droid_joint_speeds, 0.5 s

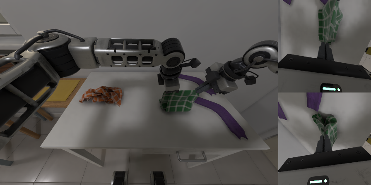R joints 97 75 -95 116 -88 68 -51, 436 -280 297, 30 25 -92, -95 1 -30, 3. L joints 95 0 -92 87 78 -72 -2, 437 -142 297, 28 -26 -92, -96 1 -30, 2. Torso joints 376. Base. Head 0 45. Camera 121 0 594, 71 0 -71, 0 -100 0

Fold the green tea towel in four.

[-0.34, 0.39, -0.22, 0.51, -0.52, -0.40, 0.20, 0.96, -0.16, -0.05, -0.31, 0.48, -0.45, 0.10, 0.66, 0.99, -0.006, 0.000, 0.000, 0.000, 0.00, 0.00]
